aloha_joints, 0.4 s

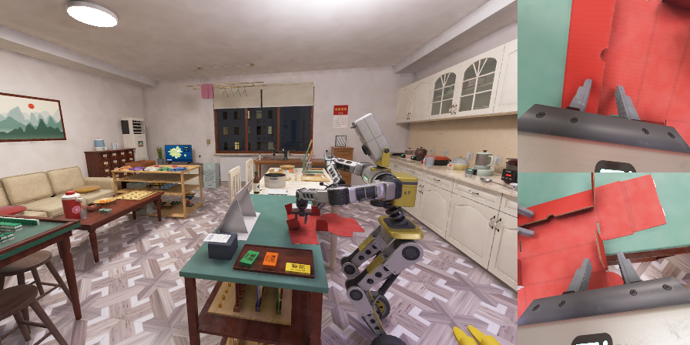R joints 102 41 -120 144 -139 77 105, 364 -119 851, 59 8 -81, 16 -99 1, 46. L joints 89 35 -102 93 -82 59 -29, 476 77 815, 4 -35 -94, -99 -11 0, 43. Torso joints 329. Base. Camera 415 1352 1353, 24 -95 -18, -97 -24 -1
[1.547, 0.614, -1.777, 1.627, -1.432, 1.035, -0.505, 0.40, 1.784, 0.707, -2.089, 2.506, -2.432, 1.336, 1.827, 0.42, 0.329, 0.000, 0.000, 0.000]

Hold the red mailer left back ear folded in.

[1.528, 0.601, -1.783, 1.599, -1.423, 1.035, -0.523, 0.40, 1.735, 0.694, -2.108, 2.440, -2.484, 1.301, 1.812, 0.37, 0.328, 0.000, 0.000, 0.000]
